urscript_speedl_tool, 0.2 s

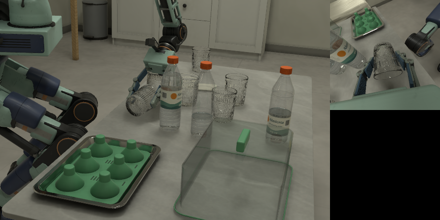R -51 496 1344, -35 63 -69, -89 2 46, 74. Base. Camera 1005, 1 37 93, 100 -4 0

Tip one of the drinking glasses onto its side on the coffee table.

speedl(in_tool([0.001, 0.004, 0.008, 0.00, 0.00, 0.00]), a=5)
rq_move(136)
set_base([0.000, 0.000, 0.00])
